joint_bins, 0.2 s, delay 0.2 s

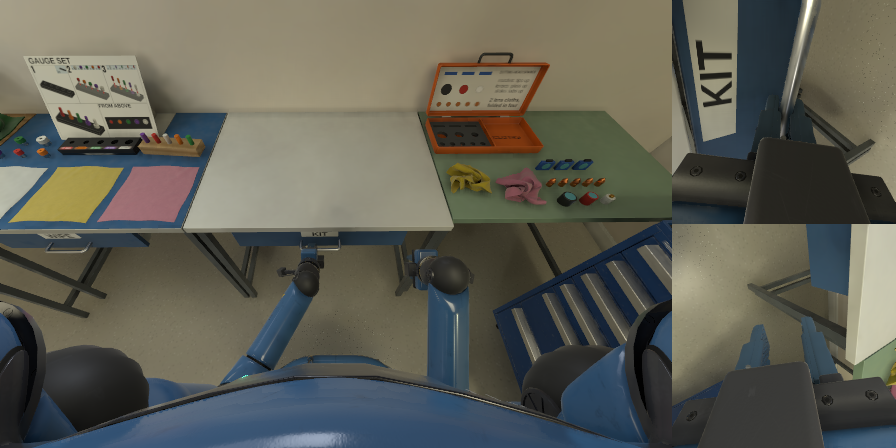R joints 1 -17 141 1 -94 -91, 400 -218 841, 49 0 -87, 87 0 49, 36. L joints -26 -8 93 -34 -39 -46, 534 85 695, 82 0 -58, -58 -1 -82, 12. Torso joints 585. Base. Head 0 56. Camera 99 1 1499, 56 0 -83, 0 -100 0

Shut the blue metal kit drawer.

128 128 128 128 128 128 97 128 128 128 128 128 128 11 128 128 128 128 128 128
